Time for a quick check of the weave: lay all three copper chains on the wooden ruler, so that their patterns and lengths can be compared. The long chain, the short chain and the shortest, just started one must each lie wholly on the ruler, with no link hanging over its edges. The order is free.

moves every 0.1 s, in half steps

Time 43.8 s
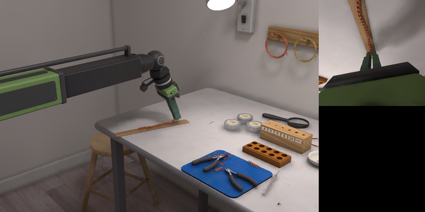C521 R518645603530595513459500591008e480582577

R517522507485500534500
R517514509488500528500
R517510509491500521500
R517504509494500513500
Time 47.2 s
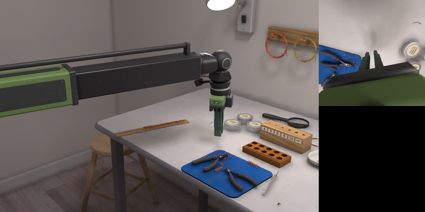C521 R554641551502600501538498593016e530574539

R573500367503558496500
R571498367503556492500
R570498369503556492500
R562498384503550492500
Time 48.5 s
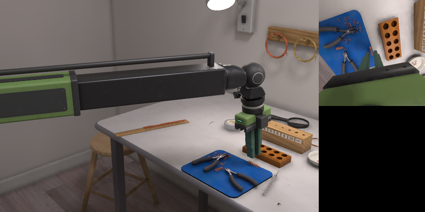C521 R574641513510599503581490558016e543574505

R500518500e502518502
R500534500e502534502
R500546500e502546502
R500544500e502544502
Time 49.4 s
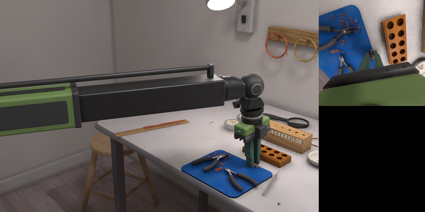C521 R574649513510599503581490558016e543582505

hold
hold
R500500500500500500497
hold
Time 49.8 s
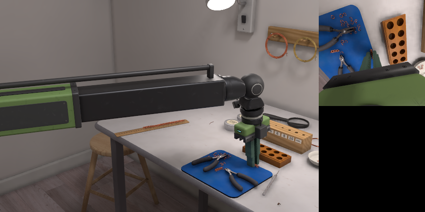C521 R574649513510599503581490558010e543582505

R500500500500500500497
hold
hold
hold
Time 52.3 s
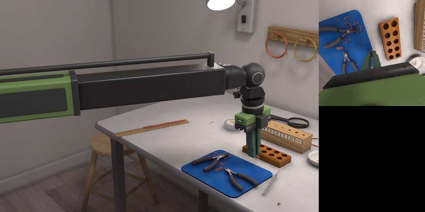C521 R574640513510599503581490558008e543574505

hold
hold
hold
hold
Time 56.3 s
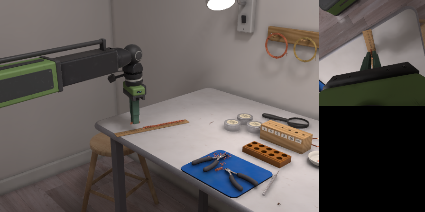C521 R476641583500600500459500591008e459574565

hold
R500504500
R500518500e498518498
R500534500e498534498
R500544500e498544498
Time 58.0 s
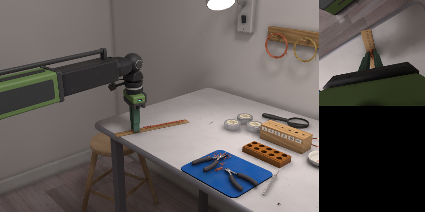C521 R476649583500600500459500591015e459582565

hold
hold
hold
R500490500e498490498
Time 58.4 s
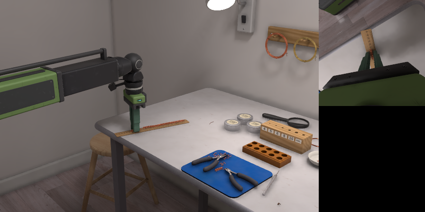C521 R476649583500600500459500591015e459582565

R500474500e498474498
R500458500e498458500
R500454500e498454500
R500464500e498464500
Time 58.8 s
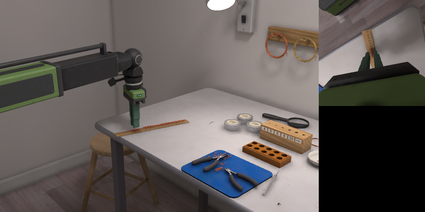C521 R476643583500600500459500591015e459576565

R500480500
hold
hold
hold
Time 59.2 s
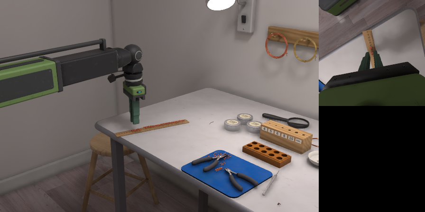C521 R476641583500600500459500591015e459574565

R512500488500504500518
R524500473500510500500
R551500445500522500500
R573500420500530500500
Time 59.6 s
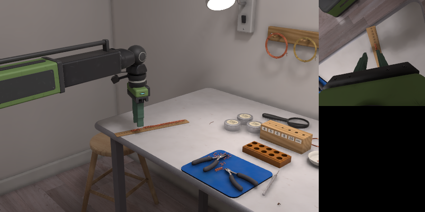C521 R481641578500600500466500594033e462574562

R588500402500538498500
R595500393500540498500
R598500389500542500500
R600500388500542500500
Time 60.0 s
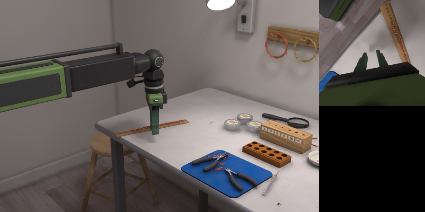C521 R497641559500600501489499599033e475574546

R600500388498544500500
R600500390498544500500
R600500390498542500500
R600500390500542498500
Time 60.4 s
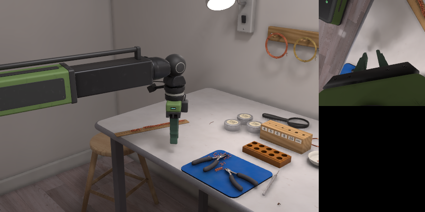C521 R515641540499600500515500599033e491574530

R600500388498542498500
R600500388498542498500
R600500390498542500500
R597500391500542500500
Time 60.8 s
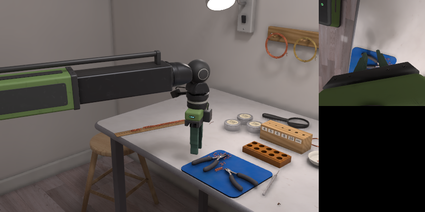C521 R531641521500600500539500592033e506574514

R586500402500538500500
R573500418500532498500
R551500441498522498500
R534500463498514498500
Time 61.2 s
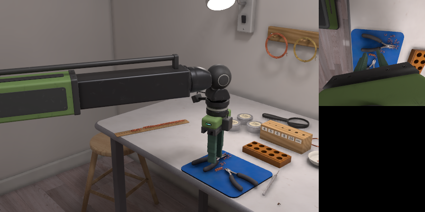C521 R543641508500600500555500584033e519574501

R517500480
R507500491500504500500
hold
R500500500
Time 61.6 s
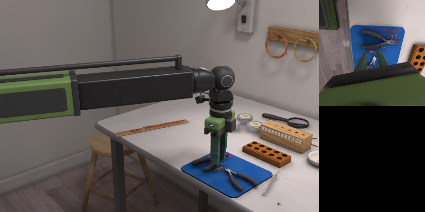C521 R545641506500600500557500582033e521574499

hold
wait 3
R500510500e500510502
R500526500e500526502
R500542500e500542502
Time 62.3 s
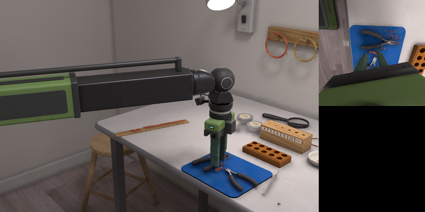C521 R545643506500600500557500582033e521575499

R500548500e500548502
R500538500e502538502
R500522500
hold
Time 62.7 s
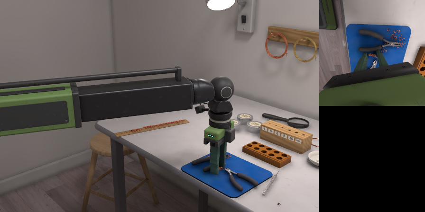C521 R545649506500600500557500582033e521582499

hold
hold
R502500500500500500497
hold
R500500500500500500497
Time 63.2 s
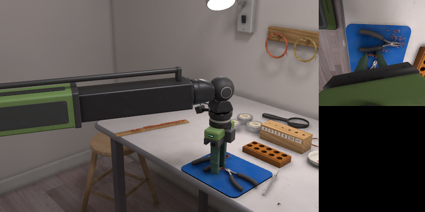C521 R545649506500600500557500582030e521582499

hold
R500500500500500500497
hold
R500500500500500500497
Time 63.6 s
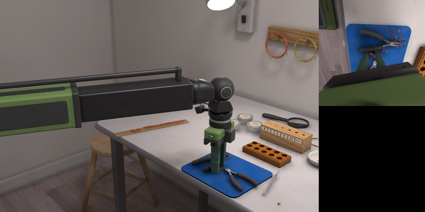C521 R545649506500600500557500582024e521582499

hold
R500500500500500500497
hold
R500500500500500500497
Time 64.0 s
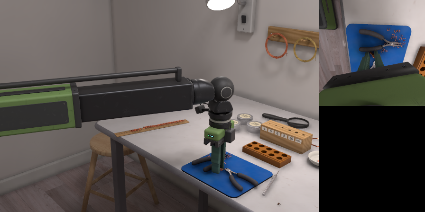C521 R545649506500600500557500582018e521582499

hold
R500500500500500500497
hold
R500500500500500500497
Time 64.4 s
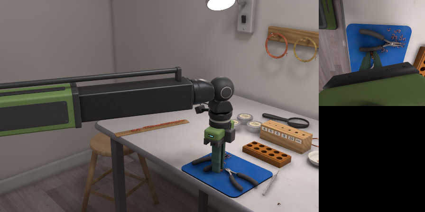C521 R545649506500600500557500582012e521582499

hold
R500500500500500500497
hold
hold
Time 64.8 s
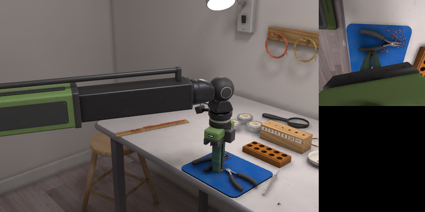C521 R545649506500600500557500582008e521582499

hold
hold
hold
R500490500e500490502
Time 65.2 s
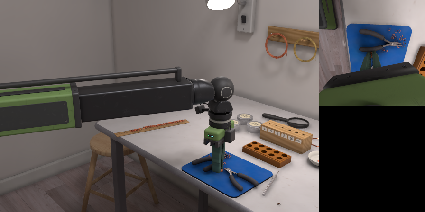C521 R545649506500600500557500582008e521582499

R500474500e502474502
R500458500e502458502
R500452500e502452502
R500460500e502460502
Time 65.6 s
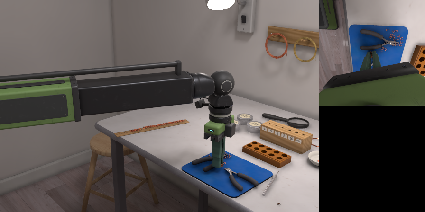C521 R545644506500600500557500582008e521577499

R502476500e502476502
hold
hold
hold
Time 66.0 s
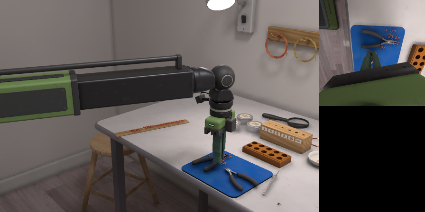C521 R545641506500600500557500582008e521574499

R486500510500496500500
R470500526500490500500
R442500552500478500500
R416500576500468500500
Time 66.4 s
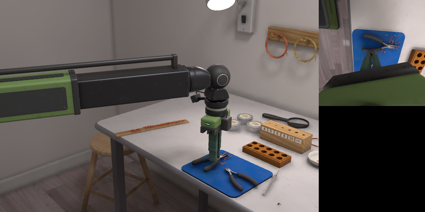C521 R541641510500600500553500585008e517574502

R397500592500462500500
R386500600500458500500
R384500602500458500500
R383500604500456502500
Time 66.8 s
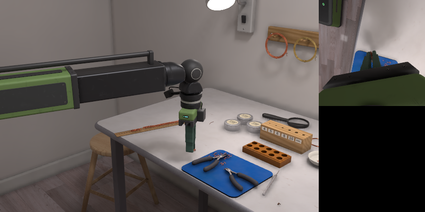C521 R522641526501600500531500595008e499574516

R383500604500458502500
R384500602500458502500
R384500602502458502500
R384500602502456502500
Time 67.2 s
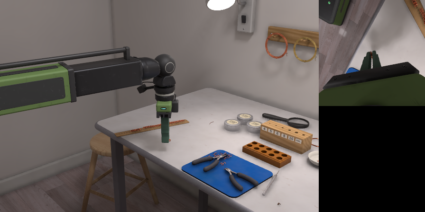C521 R502641544501600499506501600008e481574531

R383500604502456500500
R383500604500458500500
R383500604500458500500
R386500600500458502500
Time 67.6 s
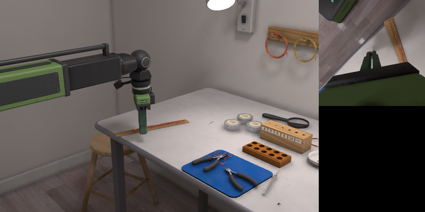C521 R482641562501600499481501598008e463574546

R397500590502462502500
R416500576502468502500
R439500554502478502500
R460500536502486502500
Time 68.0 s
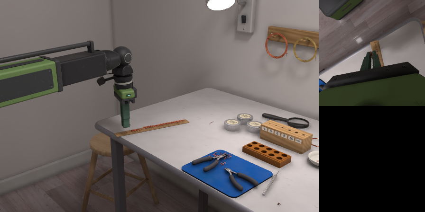C521 R467641575500600500461501592008e450574557

R479500519
R491500509500496500500
hold
R500500500500500500500
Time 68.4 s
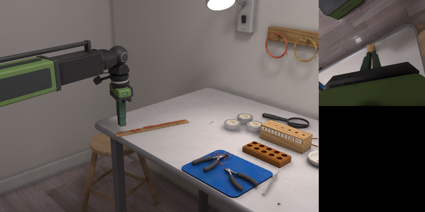C521 R464641578500600500458500591008e447574559

hold
hold
R500504500
R500518500e500518500
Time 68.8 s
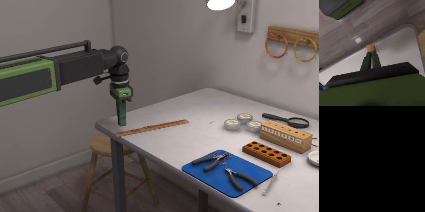C521 R464641578500600500458500591008e447574559

R500536500e500536500
R500548500e500548500
R500546500e500548500
R500532500e500532500
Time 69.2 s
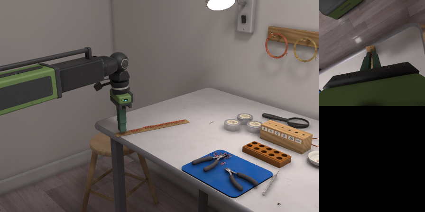C521 R464648578500600500458500591008e447581559

hold
hold
hold
R500500500500500500507
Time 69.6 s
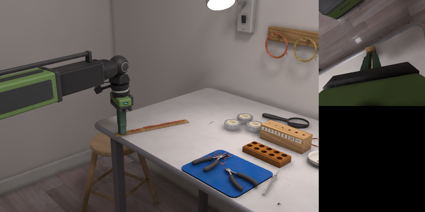C521 R464650578500600500458500591008e447583559

hold
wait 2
R500498500
R500490500e500490500
R500474500e500474500
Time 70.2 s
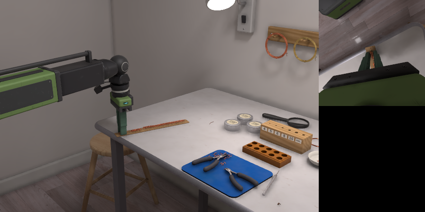C521 R464649578500600500458500591015e447582559

R500454500e500458500
R500438500e500448500
R500430500e500444500
R502430500e500444500
